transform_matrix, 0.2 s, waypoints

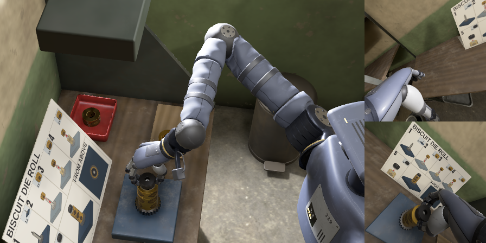R 497 -242 166, 0 0 -100, 95 -32 0, 38, tips 15 20 124, 24 73 126, 6 73 125, -10 42 56, -22 42 51. L 488 250 272, 0 0 -100, -100 0 0, 96, tips 15 12 123, 21 -106 124, 4 -106 125, -13 -107 122, -28 -104 102. Base. Camera 654 611 1520, -17 -59 -79, -97 24 3
right matrix: 0.320 0.947 0.000 0.497 0.947 -0.320 0.004 -0.242 0.004 -0.001 -1.000 0.166; gripper: 0.038; thumb: 0.015 0.020 0.124; index: 0.024 0.073 0.126; middle: 0.006 0.073 0.125; ring: -0.010 0.042 0.056; little: -0.022 0.042 0.051
left matrix: 0.000 -1.000 0.000 0.488 -1.000 0.000 0.001 0.250 -0.001 0.000 -1.000 0.272; gripper: 0.096; thumb: 0.015 0.012 0.123; index: 0.021 -0.106 0.124; middle: 0.004 -0.106 0.125; ring: -0.013 -0.107 0.122; little: -0.028 -0.104 0.102
base: 0.000 0.000 0.000

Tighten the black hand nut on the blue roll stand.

right matrix: 0.943 0.333 -0.001 0.498 0.333 -0.943 0.001 -0.242 0.000 -0.001 -1.000 0.166; gripper: 0.023; thumb: 0.019 0.053 0.113; index: 0.022 0.055 0.120; middle: 0.005 0.056 0.119; ring: -0.010 0.043 0.056; little: -0.021 0.040 0.053
left matrix: 0.000 -1.000 -0.001 0.489 -1.000 0.000 0.001 0.251 -0.001 0.001 -1.000 0.272
